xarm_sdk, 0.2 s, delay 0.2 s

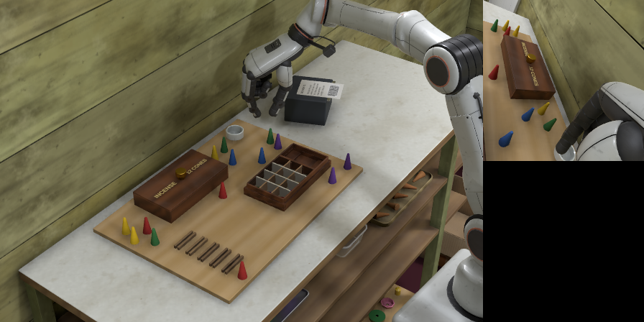R 708 -15 112, 3 5 -100, 60 80 5, 7, tips 21 46 177, 22 86 178, 9 62 106, -14 57 94, -31 56 84. Camera -393 1241 1182, 55 -59 -59, -74 -68 -2
arm.set_servo_cartesian([708.4, -15.3, 111.5, 176.9, -0.2, 142.9])
arm.set_gripper_position(42)
arm.move_thumb(21.2, 46.1, 176.8)
arm.move_index(22.0, 86.0, 178.0)
arm.move_middle(9.3, 62.2, 105.5)
arm.move_ring(-13.8, 57.1, 93.8)
arm.move_little(-30.5, 55.6, 84.1)

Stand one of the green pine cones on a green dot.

arm.set_servo_cartesian([700.7, -27.4, 86.9, 177.1, -0.2, 142.9])
arm.set_gripper_position(39)
arm.move_thumb(21.3, 45.6, 176.7)
arm.move_index(21.8, 85.5, 178.0)
arm.move_middle(9.1, 61.6, 105.1)
arm.move_little(-29.9, 55.3, 83.7)
